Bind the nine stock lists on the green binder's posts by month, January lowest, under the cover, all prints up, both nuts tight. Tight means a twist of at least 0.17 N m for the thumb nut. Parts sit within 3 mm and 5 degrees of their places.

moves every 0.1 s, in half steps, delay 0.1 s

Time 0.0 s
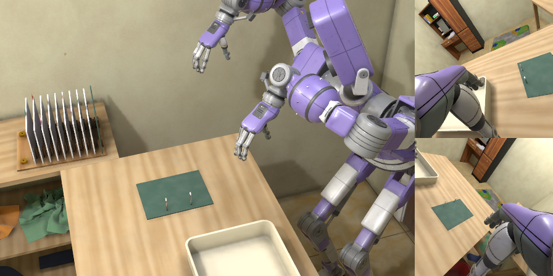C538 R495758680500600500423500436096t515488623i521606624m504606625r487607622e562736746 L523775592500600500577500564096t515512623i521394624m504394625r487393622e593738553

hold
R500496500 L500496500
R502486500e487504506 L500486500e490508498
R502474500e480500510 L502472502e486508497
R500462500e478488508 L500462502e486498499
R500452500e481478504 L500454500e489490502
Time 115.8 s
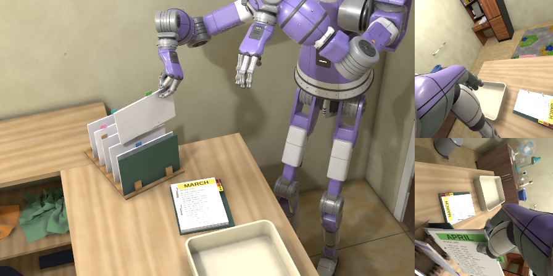C538 R452758643448583481561521424000t515540624i523554625m506554625r490543556e475751724 L520722606500600500548500588096t515512623i521394624m504394625r487393622e593713606

R478428443517468530500
R484446446514464531500
R489466451512462531500t501520492i499490496m499488494
R493478454512462531500
R496492456510462530500
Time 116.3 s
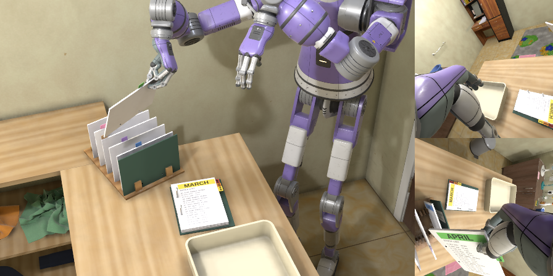C538 R447744629434570473572549450000t515539624i523554625m506554625r490543556e473740705 L520722606500600500548500588096t515512623i521394624m504394625r487393622e593713606

R502502460508462532500
R505510462506462534500
R508516467504462533500
R514526468502462533500
R518534471500464535500t502522491i498492497m500488493
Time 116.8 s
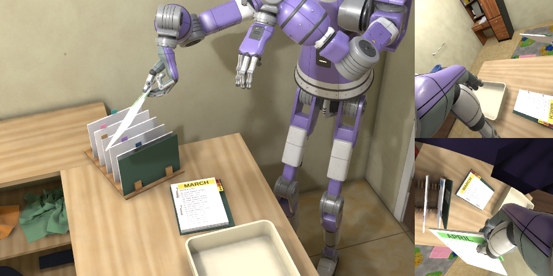C538 R448745618429552453566572479000t514539625i524553625m505553625r490543556e474741702 L520722606500600500548500588096t515512623i521394624m504394625r487393622e593713606

R522544472497468536500
R528556473495468538500
R539570475493474539500
R549584479490480541500
R558592485491488539500
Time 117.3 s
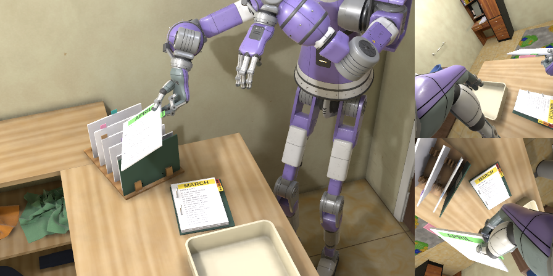C538 R456759610431526433542590492000t515539625i524553625m508553625r490543556e476750709 L520722606500600500548500588096t515512623i521394624m504394625r487393622e593713606

R563600490491494535500
R564596496490498529500
R564594504491500525500
R565594510494500521500
R562592514495500515500
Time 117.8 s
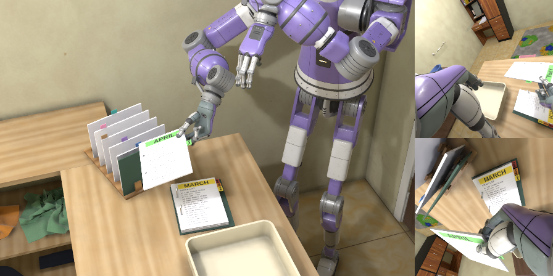C538 R472784608430501429516598486000t515539625i524553625m508553625r490543556e485766713 L520722606500600500548500588096t515512623i521394624m504394625r487393622e593713606

R558590515496500509500
R552584518
R543574518500500502500
R535566517
R528556513
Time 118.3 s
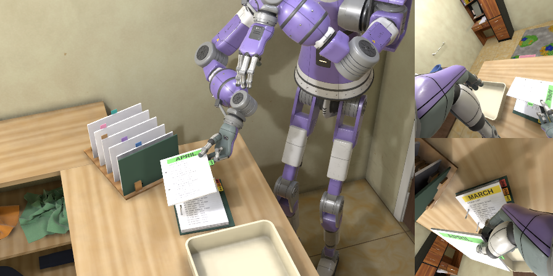C538 R486806613430495429510598484000t515539625i524553625m508553625r490543556e494777716 L520722606500600500548500588096t515512623i521394624m504394625r487393622e593713606

R524552511
R519536510
R509518506t502522491i498493497m497487493
hold
hold
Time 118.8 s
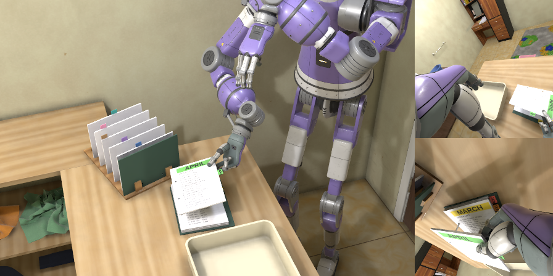C538 R491815615430495429510598484000t515539625i524553625m507553625r490543556e498780718 L520722606500600500548500588096t515512623i521394624m504394625r487393622e593713606

hold
R500512498502500502500
R500524498501498504500
R500526500501498504500
R500518500
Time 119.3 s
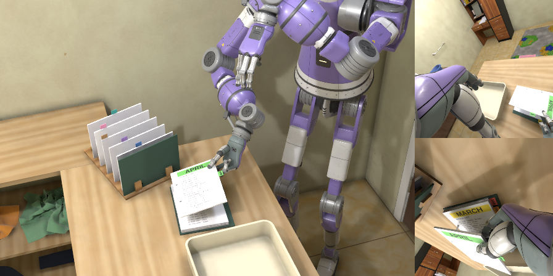C538 R491818615431495428508599485000t515539625i524553625m506553625r490543556e499781717 L520722606500600500548500588096t515512623i521394624m504394625r487393622e593713606

R500516500
R500516500
R500520500
R500524500
R500518500
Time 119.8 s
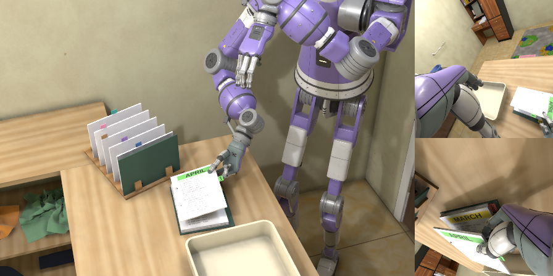C538 R491823615431495428507599485000t515539625i524553625m506553625r490543556e500782717 L520722606500600500548500588096t515512623i521394624m504394625r487393622e593713606

hold
hold
hold
R500500500501500492500
R500502500503498482500
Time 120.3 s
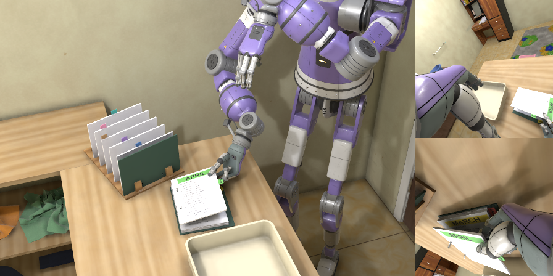C538 R491825615431495428508599486000t515539625i524553625m506553625r490543556e500782717 L520722606500600500548500588096t515512623i521394624m504394625r487393622e593713606

R500504500505498474500
R500506500505500474500
R498506500507500473500
R498506500507498473500
R498504498505498474500
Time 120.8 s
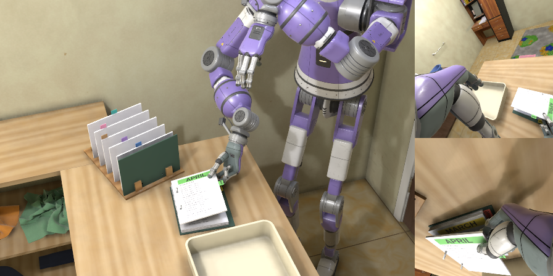C538 R491827615432515428530595491000t514539624i523553625m506554625r490543556e496778717 L520722606499600500548500588096t515512623i521394624m504394625r487393622e593713606

R496504497504500478500t502516494i499495498m500490495
R496502497505500487500t501505498i500498499m500496498
Rt501499500i500501500m500499499
Rt500498500i500501500m499500499
Rt500498500i500502500m499501499
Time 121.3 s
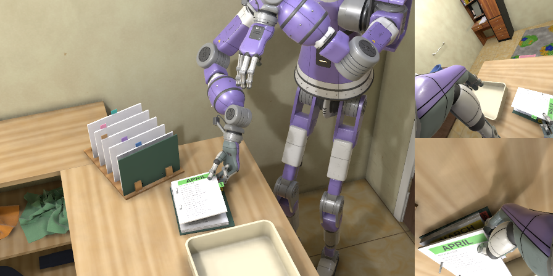C538 R491828615435526428542591495002t513538624i524553625m506556626r490543556e493776717 L520722606500600500548500588096t515512623i521394624m504394625r487393622e593713606

R498500500t501498500i500503500m499501500
Rt501496500i500505500m500503500r500499502
Ri500505500m501503499r500499505
Rt501498500m501503499r500499505
Rr500499506
